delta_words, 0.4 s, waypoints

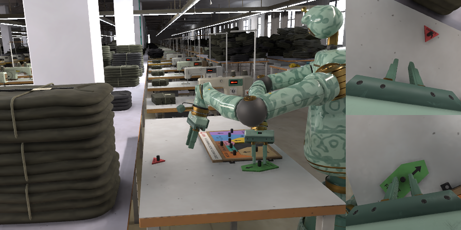R 321 469 1178, -8 88 -47, -98 0 18, 28. L 55 401 1213, -29 95 -5, -20 -1 98, 28. Base. Camera 491, -1 23 97, 100 3 0

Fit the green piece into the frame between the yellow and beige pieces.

R up 3 tipaway 0 close 28 L left 4 down 1 away 2 cw 1 B500500500
